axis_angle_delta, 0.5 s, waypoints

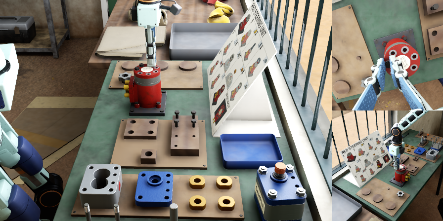R 505 76 968, 0 0 -100, -28 -96 0, 12. Base. Camera 314 -1095 1527, 16 83 -53, 98 -21 -2

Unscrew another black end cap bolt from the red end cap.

position: -0.1 0.6 0.0; rotation: 0.00 0.00 1.00 67.2; gripper: 0.7
base: 0.0 0.0 0.0
